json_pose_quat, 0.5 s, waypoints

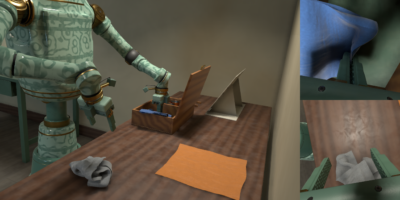R 428 -198 168, -2 44 -90, 100 0 -2, 78. L 434 295 61, 1 -1 -100, -1 100 -1, 4. Base. Camera 944 -900 516, -41 87 -28, 89 45 7
{"right": {"position": [0.428, -0.198, 0.168], "rotation": [0.165, -0.692, -0.687, -0.151], "gripper": 0.078}, "left": {"position": [0.434, 0.295, 0.061], "rotation": [0.003, -0.006, 1.000, -0.007], "gripper": 0.004}, "base": [0.000, 0.000, 0.000]}

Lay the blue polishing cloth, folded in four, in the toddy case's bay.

{"left": {"position": [0.434, 0.332, 0.043], "rotation": [0.004, -0.007, 1.000, -0.007], "gripper": 0.002}}
